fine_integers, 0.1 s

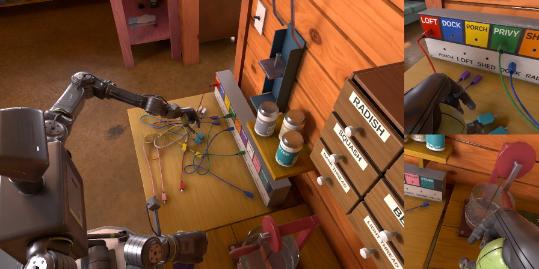R 399 -219 253, 9 37 -93, 97 -23 0, 12, tips 15 28 124, 15 66 125, 7 44 74, -10 40 66, -22 40 59. L 564 324 45, 36 -46 -81, -79 -62 0, 12, tips 15 -28 125, 15 -66 125, 6 -44 74, -10 -40 66, -22 -39 60. Base. Camera 324 -538 1125, 19 59 -78, 96 -29 1
39915,-21924,25342,-22537,-17745,-4425,1246,1482,2751,12426,1480,6634,12528,674,4359,7385,-969,4006,6581,-2177,3960,5903,56401,32382,4546,24777,-11993,8011,1214,1502,-2786,12454,1516,-6608,12509,649,-4393,7428,-981,-4046,6631,-2154,-3866,5951,0,0,0

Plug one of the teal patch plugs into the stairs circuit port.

39897,-21910,25352,-22534,-17745,-4426,1244,1424,2766,12452,1455,6622,12540,659,4315,7319,-969,4010,6562,-2166,3960,5908,57201,31548,2949,24797,-11981,8026,1220,1505,-2793,12455,1488,-6630,12503,625,-4393,7383,-983,-4048,6640,-2131,-3859,5944,-1,14,0
